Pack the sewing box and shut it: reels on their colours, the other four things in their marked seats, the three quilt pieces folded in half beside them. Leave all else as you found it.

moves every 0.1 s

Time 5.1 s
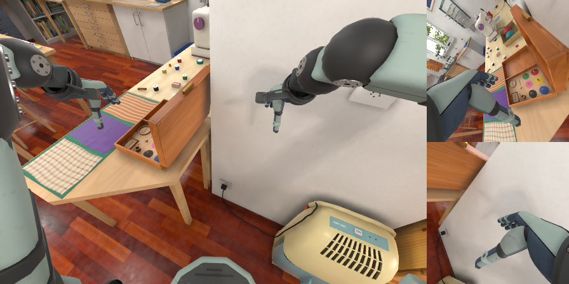C550 R544577340500600500502500600080t513490603i518589604m503590605r489590602e592518270 L434575340500600501498501400080t513510603i518411604m503411605r489410602e471508264 E502550

R500499499 L500499499
E509499
E531498
E562495
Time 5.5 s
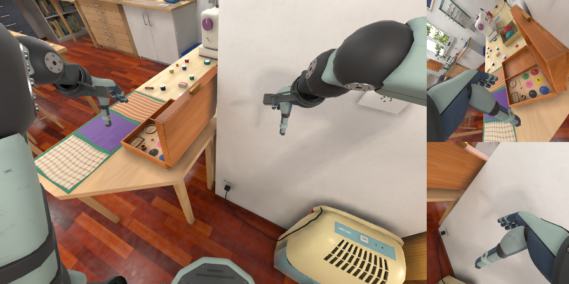C550 R552577337500600500509500600080t513490603i518589604m503590605r489590602e594518264 L442575345500600501491500400080t513510603i518411604m503411605r489410602e473508267 E506549

E595493
E622491
E639490
L499500499 E643489
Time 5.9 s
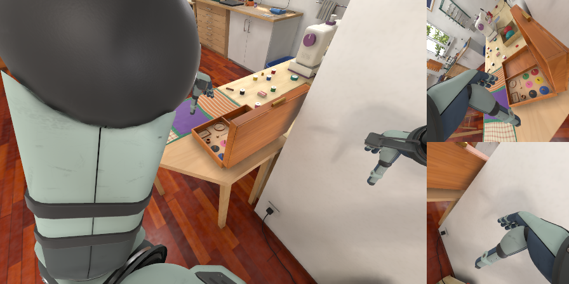C547 R598578300500600500557500582080t513490603i518589604m503590605r489590602e598519215 L506575361500600501443501418080t513510603i518411604m503411605r489410602e495509277 E535547

E634490
E614491
E582494
E547496
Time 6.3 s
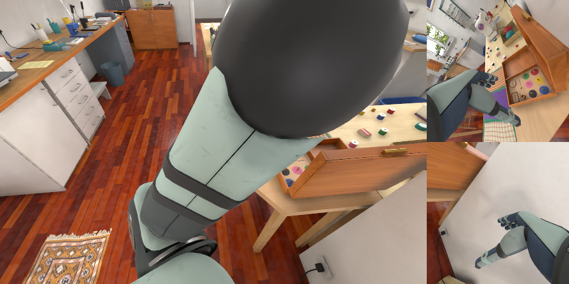C545 R618579254500600500587500550080t513490603i518589604m503590605r489590602e582519177 L561576348500600500413501450080t513510603i518411604m503411605r489410602e515509277 E561545

hold
hold
hold
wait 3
L499498499
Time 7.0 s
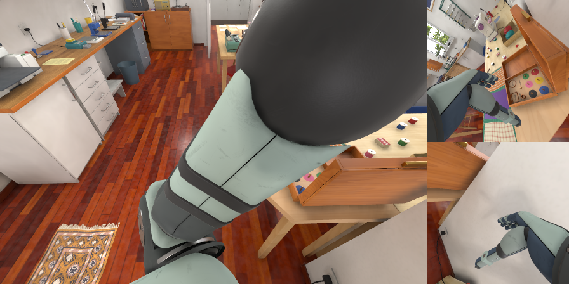C545 R620579245500600500590500543080t513490603i518589604m503590605r489590602e578519171 L570576343500600500410500457080t513510603i518411604m503411605r489410602e519510276 E565545

R499494500e501495501 L499494499e501495501
R499486500e501487501 L499486500e501487501
R498479500e500480501 L499479500e501481501
R498474499e499478501 L498474500e499479501
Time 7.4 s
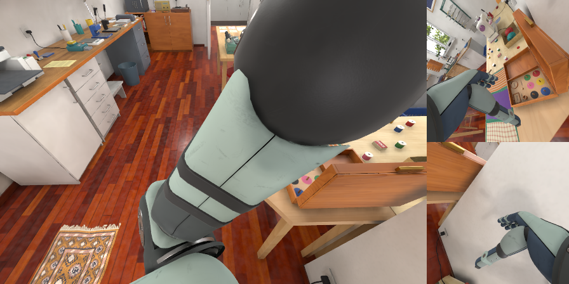C545 R619578245500600500590500543080t513490603i518589604m503590605r489590602e578520171 L570575343500600500410500457080t513510603i518411604m503411605r489410602e518511276 E565545

R499474499e499479501 L498475500e499479501
R499478500e501480501 L499478500e501480501
R499480500e501480501 L500479499e502480501
R499480500e501480501 L500479500e501480501
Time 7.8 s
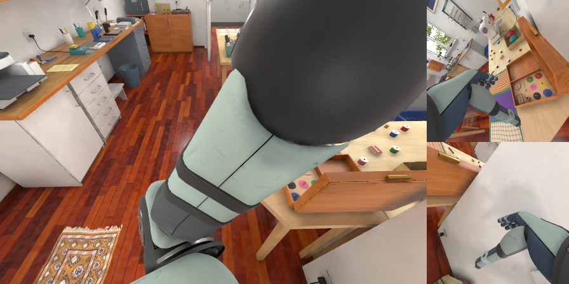C545 R620577245500600500590500543080t513490603i518589604m503590605r489590602e578520171 L570575343500600500410500457080t513510603i518411604m503411605r489410602e518510276 E565545

R499479499e501480501 L499479500e501480501
R499479500e501480501 L498480499e501480501
R499482500e502481501 L498483499e502480501
R499488499e503485501 L499488500e504484502
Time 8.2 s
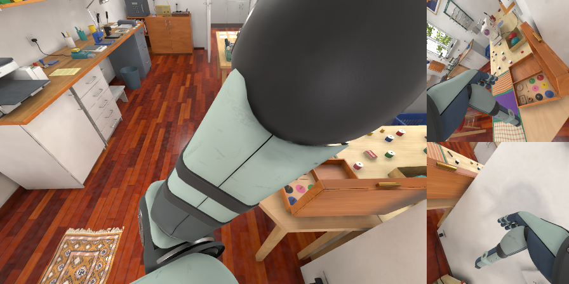C545 R620578245500600500590500543080t513490603i518589604m503590605r489590602e578520171 L570575343500600501410501457080t513510603i518411604m503411605r489410602e518510276 E565545

hold
hold
R499500500
hold
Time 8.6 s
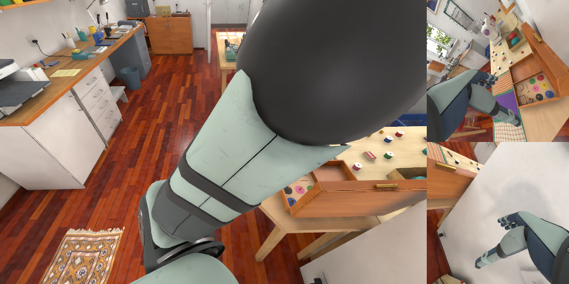C545 R620579245500600500590500543080t513490603i518589604m503590605r489590602e578519171 L570576343500600500410500457080t513510603i518411604m503411605r489410602e519510276 E565545

hold
hold
L499500499499499500500
L499502500497498499500
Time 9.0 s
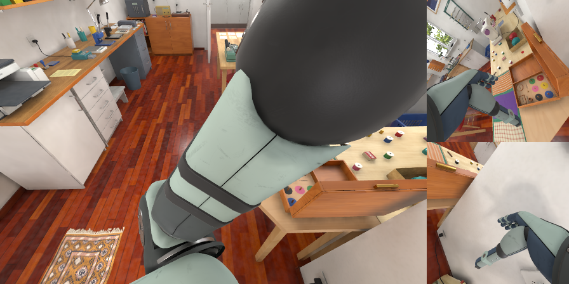C545 R620579245500600500590500543080t513490603i518589604m503590605r489590602e578519171 L570576343500600500410500456080t513510603i518411604m503411605r489410602e519510276 E565545

L498505500495497499500e496497511
L498507500492496499500e493496515
L498508500490495499500e491496519
L498510499488494499500e490496523
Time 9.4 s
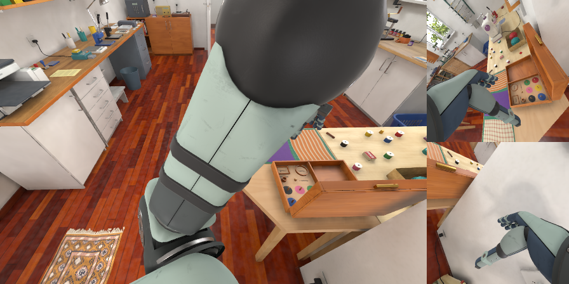C545 R620579245500600500590500543080t513490603i518589604m503590605r489590602e578519171 L570580343503599487413495450080t513510603i518411604m503411605r489410602e516508282 E565545

L499511497485492498500e488496527
L500512496483491498500e485497530
L501512494481491498500e482499533
L502510492480491498500e480501536
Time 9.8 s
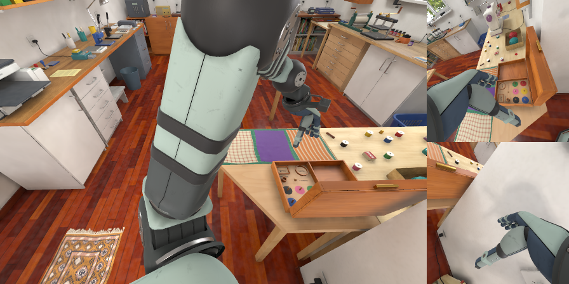C545 R620579245500600500590500543080t513490603i518589604m503590605r489590602e578519171 L571585340509592462420484442080t513510603i518411604m503411605r489410602e509507294 E565545

L503507490478490498500e478503537
L505505487477490499500e476506539
L506502485476491499500e474510540
L507499484476492498500e474514541
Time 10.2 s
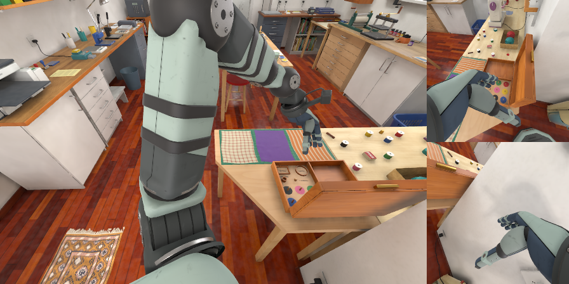C545 R620579245500600500590500543080t513490603i518589604m503590605r489590602e578519171 L574586334518573434428464441080t513510603i518411604m503411605r489410602e498509310 E565545

L509497484479493498500e474518540
L513495485484496498500e476522539
L516495487493500497500e481524535
L515497491504503496500e488521527
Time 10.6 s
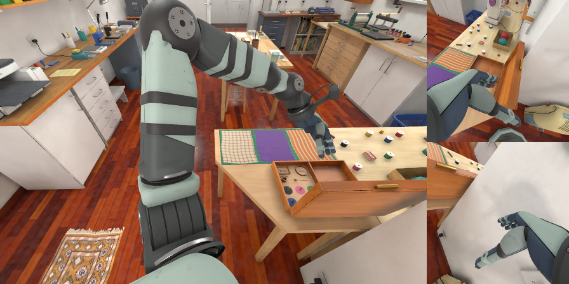C545 R620579245500600500590500543080t513490603i518589604m503590605r489590602e578519171 L580584328523559423428457445080t513510603i518411604m503411605r489410602e487518326 E565545

L513498495513505496500e494516519
L510499499519507497500e498513514
L506499502522508498500e500511511
L501498505523508499500e501510510
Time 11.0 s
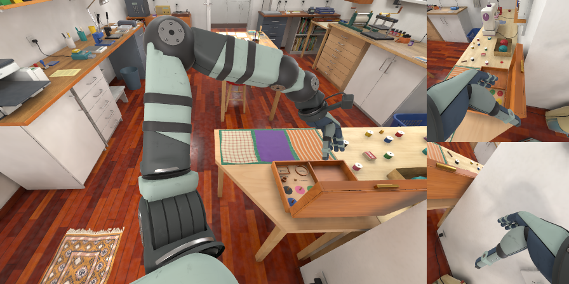C545 R620579245500600500590500543080t513490603i518589604m503590605r489590602e578519171 L584584329520575437422473444080t513510603i518411604m503411605r489410602e485524333 E565545

L497496507523508500500e500508509
L494494509523508501500e500508507
L491492510522507502500e500508506
L489491511520507503500e500507506
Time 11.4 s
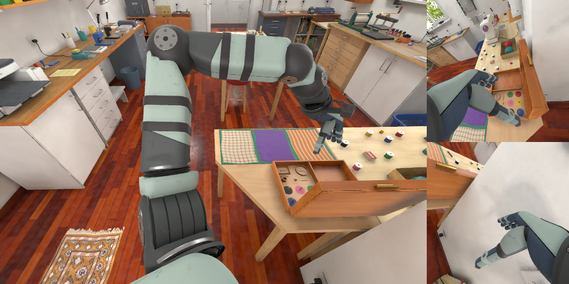C545 R620579245500600500590500543080t513490603i518589604m503590605r489590602e578519171 L581582334512593466415492448080t513510603i518411604m503411605r489410602e484528337 E565545

L487490511518506503500e500506506
L486490511516505503500e499506505
L485491511515505504500e500505504
L486491510513504504500e501504503
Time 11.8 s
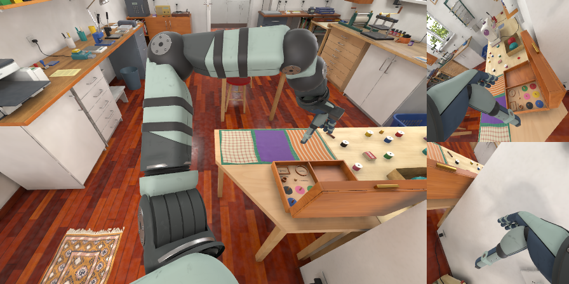C545 R620579245500600500590500543080t513490603i518589604m503590605r489590602e578519171 L575579339506599486412498453080t513510603i518411604m503411605r489410602e483531339 E565545

L488492508510503504500e501503502
L489494506508503503500e501503502
L492495504506502502500e500502502
L494496502504501502500e501500501
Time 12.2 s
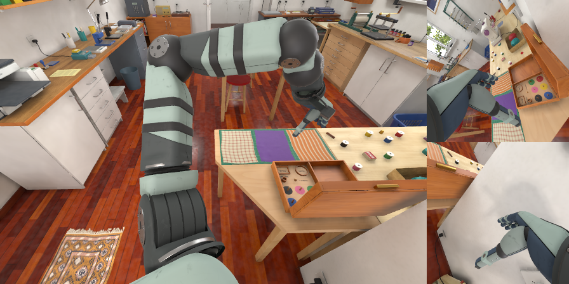C545 R620579245500600500590500543080t513490603i518589604m503590605r489590602e578519171 L570577343501600499410500456080t513510603i518411604m503411605r489410602e483532340 E565545

hold
hold
hold
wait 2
L499498498
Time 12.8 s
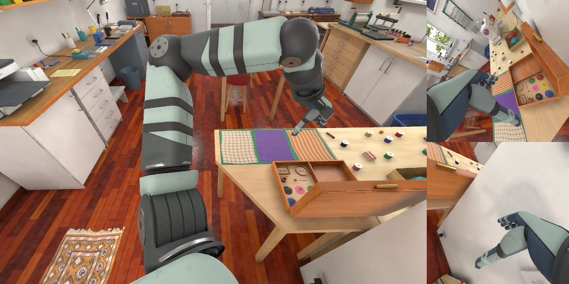C545 R620579245500600500590500543080t513490603i518589604m503590605r489590602e578519171 L570577343500600500410500456080t513510603i518411604m503411605r489410602e483532340 E565545

L499498497
hold
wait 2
E498501
E482502
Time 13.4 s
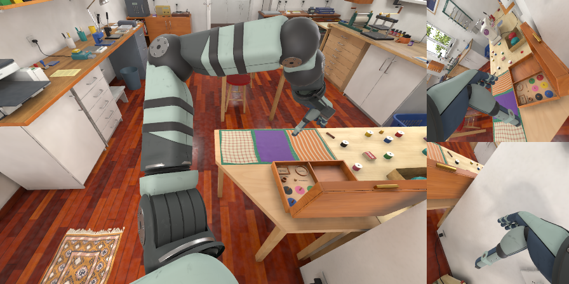C545 R620579245500600500590500543080t513490603i518589604m503590605r489590602e579519171 L570576343500600500410500456080t513510603i518411604m503411605r489410602e483532340 E565545

E455504
E421506
E390508
E368510
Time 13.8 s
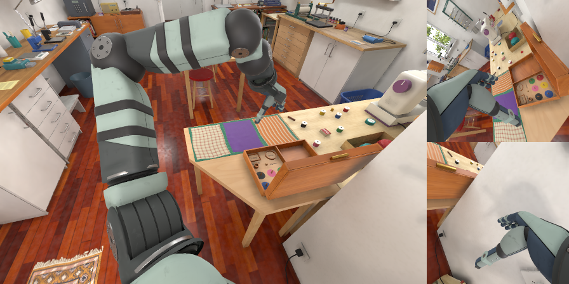C546 R611579276500600500575500566080t513490603i518589604m503590605r489590602e592519194 L537576357500600500425500433080t513510603i518411604m503411605r489410602e454531330 E549546

E356511
E357511
E371510
E396508
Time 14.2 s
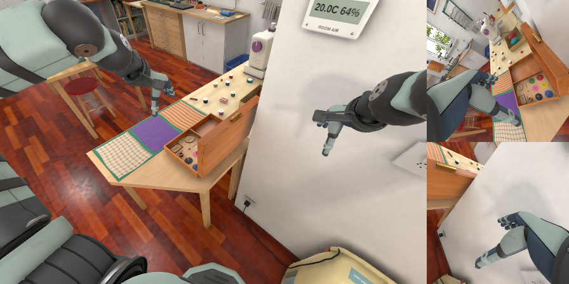C549 R567578329500600500524500597080t513490603i518589604m503590605r489590602e598518250 L459575353500600500477500403080t513510603i518411604m503411605r489410602e407531283 E514549

E429505
hold
hold
hold
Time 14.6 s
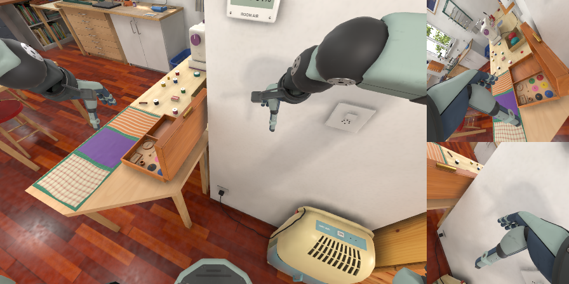C550 R541578341500600500500500600080t513490603i518589604m503590605r489590602e591518272 L432575338500600500501500400080t513510603i518411604m503411605r489410602e397530258 E500550

hold
hold
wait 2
B500501500
B500504500
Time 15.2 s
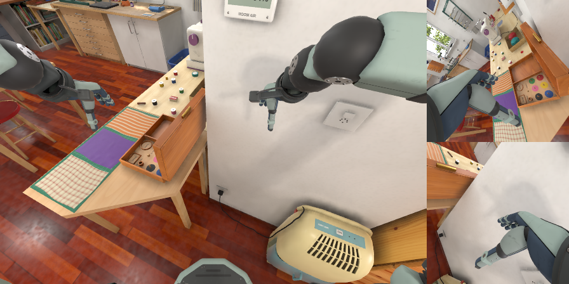C550 R541578342500600500499500600080t513490603i518589604m503590605r489590602e590518273 L431575338500600500501500400080t513510603i518411604m503411605r489410602e397530258 E500550

B500509500
B500514500
B500519500
B500523500
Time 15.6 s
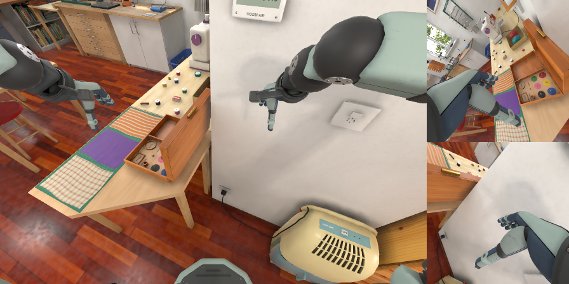C550 R541578342500600500499500600080t513490603i518589604m503590605r489590602e591518273 L431574338500600500501500400080t513510603i518411604m503411605r489410602e398530258 E500550

B500528500
B500532500
B500536500
B500540501
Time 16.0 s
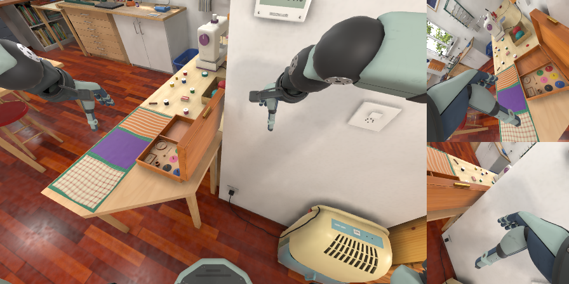C550 R541578342500600500499500600080t513490603i518589604m503590605r489590602e592518273 L431574338500600500501500400080t513510603i518411604m503411605r489410602e399530258 E500550

B500544501
B500548500
B500551500
B500554500
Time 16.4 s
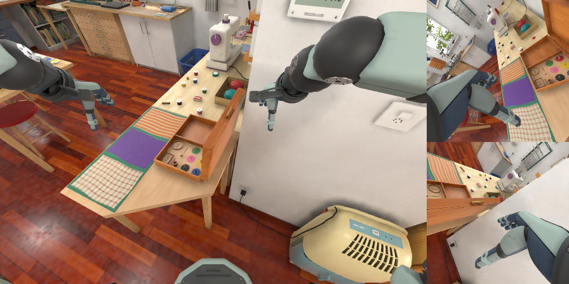C550 R541578342500600500499500600080t513490603i518589604m503590605r489590602e593518273 L431575338500600500501500400080t513510603i518411604m503411605r489410602e400530258 E500550

B500556501
B500559501
B500562500
B500564500
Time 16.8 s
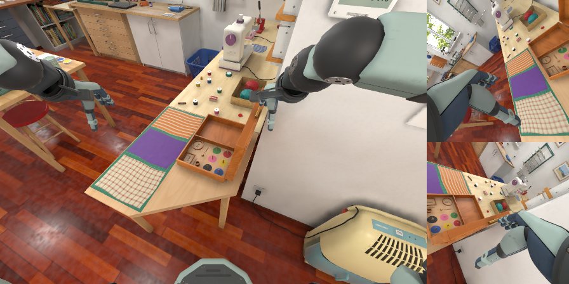C550 R541578342500600500499500600080t513490603i518589604m503590605r489590602e594518273 L431575338500600500501500400080t513510603i518411604m503411605r489410602e400530258 E500550

B500565501
B500567501
B500568500
B500568500
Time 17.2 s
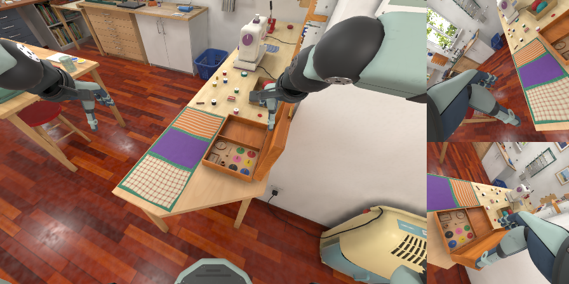C550 R541578342500600500499500600080t513490603i518589604m503590605r489590602e594518273 L431575338500600500501500400080t513510603i518411604m503411605r489410602e401530258 E500550

B500569500
B500569501
B500568501
B500568500
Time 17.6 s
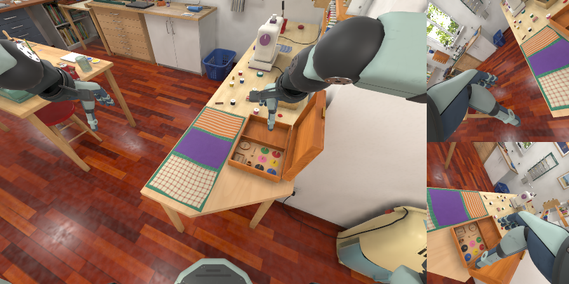C550 R541578342500600500499500600080t513490603i518589604m503590605r489590602e594518273 L431575338500600500501500400080t513510603i518411604m503411605r489410602e401530258 E500550

B500567500
B500565501
B500563501
B500562500
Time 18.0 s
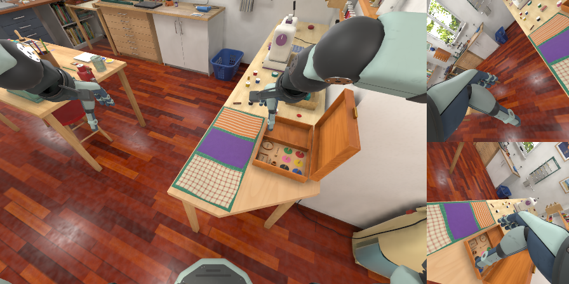C550 R541578342500600500499500600080t513490603i518589604m503590605r489590602e591518273 L431575338500600500501500400080t513510603i518411604m503411605r489410602e397530258 E500550

B500560500
B500557500
B500554501
B500551501
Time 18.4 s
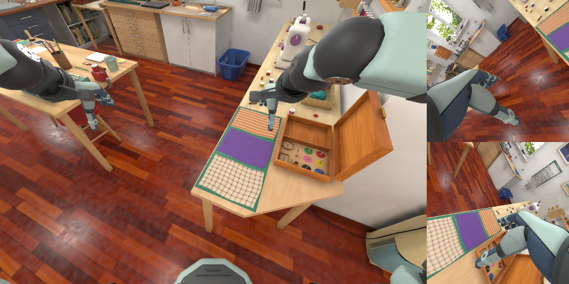C550 R541578342500600500499500600080t513490603i518589604m503590605r489590602e594518273 L431575338500600500501500400080t513510603i518411604m503411605r489410602e400530258 E500550

B500548500
B500545500
B500541500
B500536500
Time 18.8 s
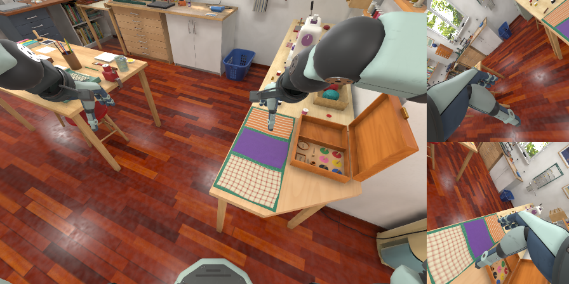C550 R541578342500600500499500600080t513490603i518589604m503590605r489590602e593518273 L431575338500600500501500400080t513510603i518411604m503411605r489410602e400530258 E500550

B500532500
B500528500
B500524500
B500519500
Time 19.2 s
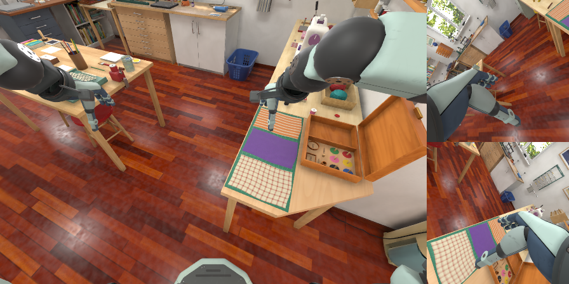C550 R541578342500600500499500600080t513490603i518589604m503590605r489590602e592518273 L431575338500600500501500400080t513510603i518411604m503411605r489410602e399530258 E500550

B500514500
B500510500
hold
B500502499
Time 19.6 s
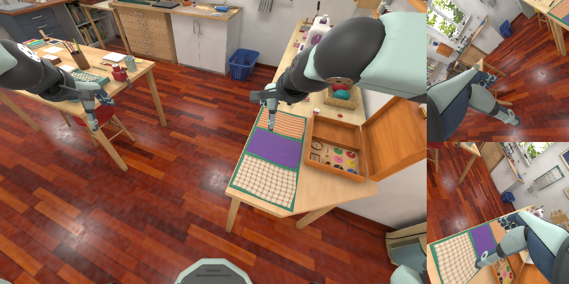C550 R541578342500600500499500600080t513490603i518589604m503590605r489590602e591518273 L432575338500600500501500400080t513510603i518411604m503411605r489410602e398530258 E500550

B500504495
B500509489
B500514483
B500518477
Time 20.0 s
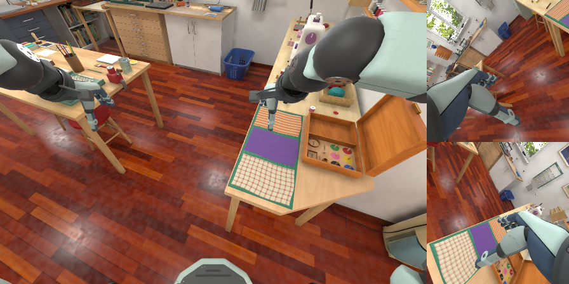C550 R541578342500600500499500600080t513490603i518589604m503590605r489590602e590518274 L431574338500600500501500400080t513510603i518411604m503411605r489410602e397530257 E500550

B500522471
B501526466
B501531461
B501535456
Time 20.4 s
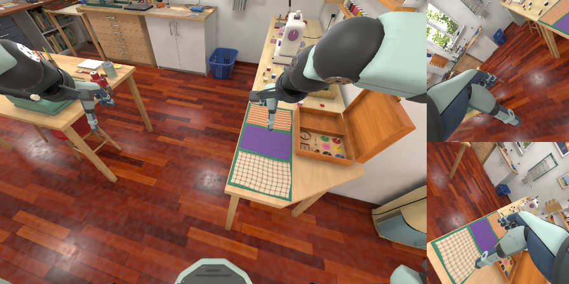C550 R541578342500600500499500600080t513490603i518589604m503590605r489590602e591518274 L431574338500600500501500400080t513510603i518411604m503411605r489410602e398530256 E500550

B502538451
B503541447
L499500499 B502545442
B502549438
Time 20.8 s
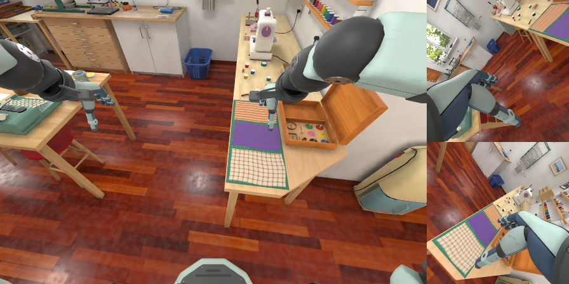C550 R541578342500600500499500600080t513490603i518589604m503590605r489590602e592518275 L431575338500600500501500400080t513510603i518411604m503411605r489410602e398530255 E500550

B503552434
B504554431
B504556427
B504559424
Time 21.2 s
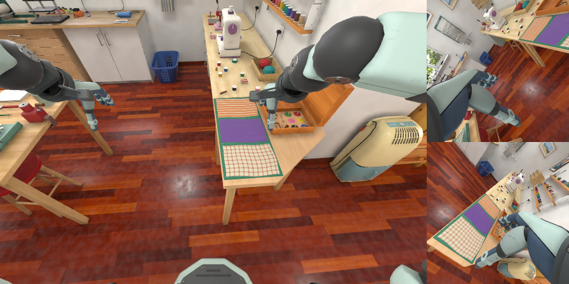C550 R541578342500600500499500600080t513490603i518589604m503590605r489590602e592518276 L431575338500600500501500400080t513510603i518411604m503411605r489410602e399530255 E500550

B504561422
B505563420
B505564417
B505565416
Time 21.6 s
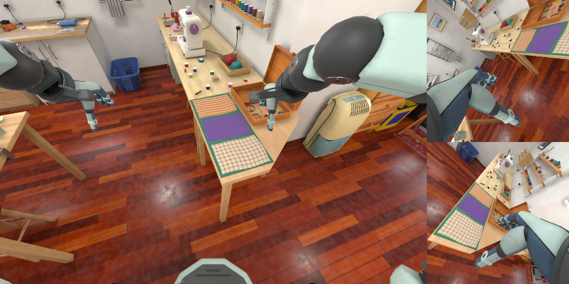C550 R541578342500600500499500600080t513490603i518589604m503590605r489590602e592518276 L431575338500600500501500400080t513510603i518411604m503411605r489410602e399530255 E500550

B505566415
B506567414
B506567414
B505567414
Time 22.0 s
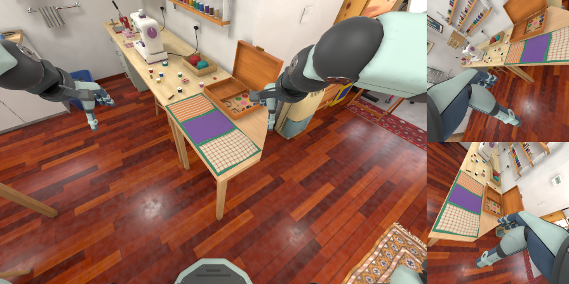C550 R541578342500600500499500600080t513490603i518589604m503590605r489590602e592518276 L431575338500600500501500400080t513510603i518411604m503411605r489410602e399530255 E500550

B505566414
B505566415
B505565416
B505564418
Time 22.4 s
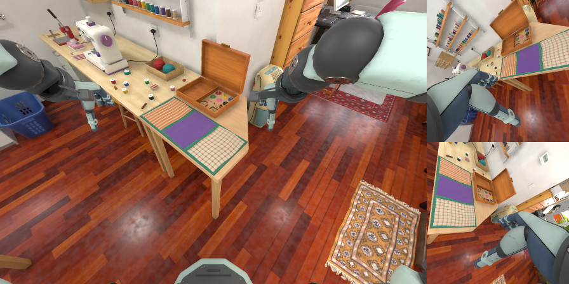C550 R541578342500600500499500600080t513490603i518589604m503590605r489590602e592518276 L431575338500600500501500400080t513510603i518411604m503411605r489410602e399530255 E500550

B505562420
B504561422
B504558425
B504556428
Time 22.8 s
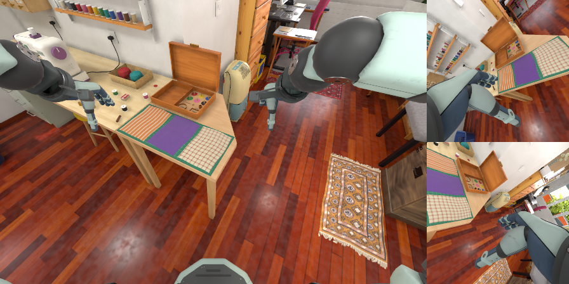C550 R541578342500600500499500600080t513490603i518589604m503590605r489590602e592518276 L431575338500600500501500400080t513510603i518411604m503411605r489410602e399530255 E500550

B503554431
B503551434
B503548439
B502544443
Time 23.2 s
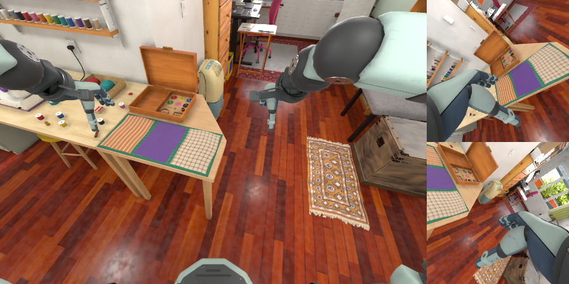C550 R541578342500600500499500600080t513490603i518589604m503590605r489590602e592518275 L431575338500600500501500400080t513510603i518411604m503411605r489410602e399530256 E500550

B502541447
B502537452
B501534457
B501530462
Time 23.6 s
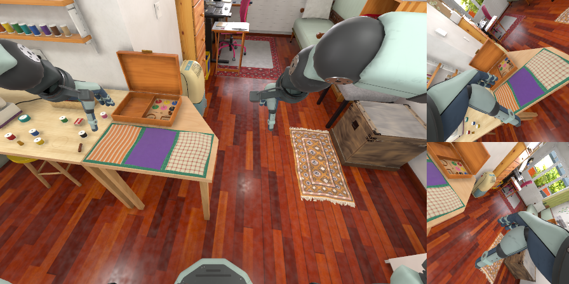C550 R541578342500600500499500600080t513490603i518589604m503590605r489590602e592518274 L431575338500600500501500400080t513510603i518411604m503411605r489410602e398530256 E500550

B501526467
B501521473
B500517478
B500512484
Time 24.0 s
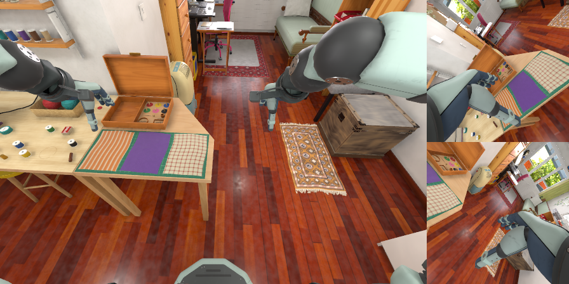C550 R541578342500600500499500600080t513490603i518589604m503590605r489590602e592518273 L431575338500600500501500400080t513510603i518411604m503411605r489410602e398530257 E500550

B500508490
B500504495
B500503499
B500507500
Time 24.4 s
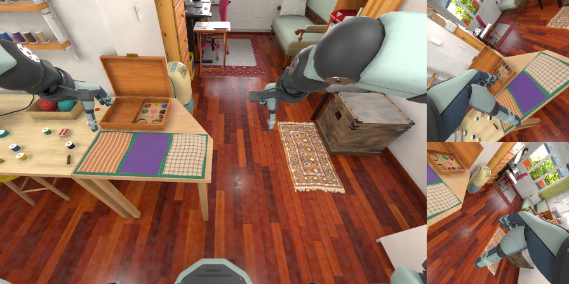C550 R541578342500600500499500600080t513490603i518589604m503590605r489590602e591518273 L431575338500600500501500400080t513510603i518411604m503411605r489410602e397530258 E500550

B500513500
B500520500
B500526501
B500532501
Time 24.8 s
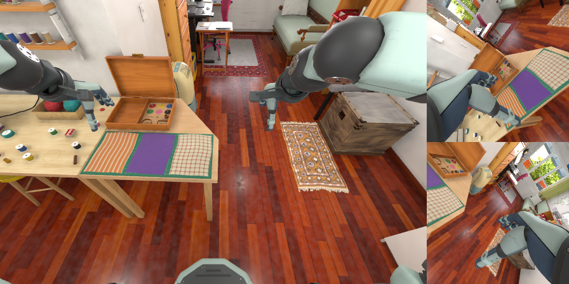C550 R541578342500600500499500600080t513490603i518589604m503590605r489590602e592518273 L431575338500600500501500400080t513510603i518411604m503411605r489410602e398530258 E500550

B500537500
B500542500
B500547500
B500551500
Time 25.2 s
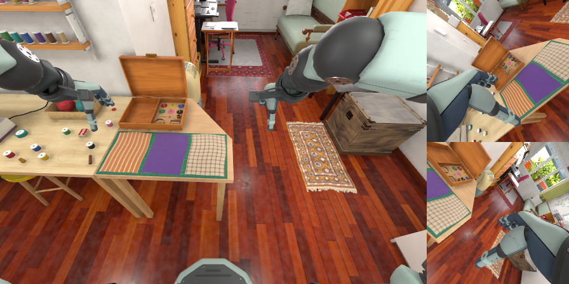C550 R541578342500600500499500600080t513490603i518589604m503590605r489590602e593518273 L431575338500600500501500400080t513510603i518411604m503411605r489410602e399530258 E500550

B500555501
B500559501
B500562500
B500564500
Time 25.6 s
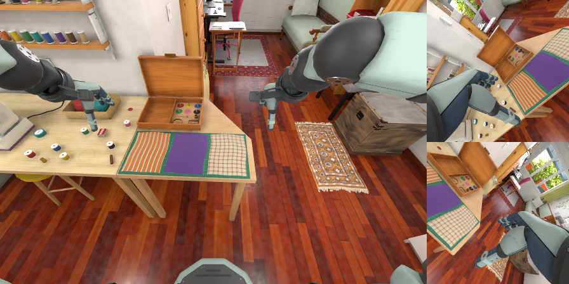C550 R541578342500600500499500600080t513490603i518589604m503590605r489590602e590518273 L431575338500600500501500400080t513510603i518411604m503411605r489410602e397530258 E500550

B500565501
B500566501
B500567500
B500567500
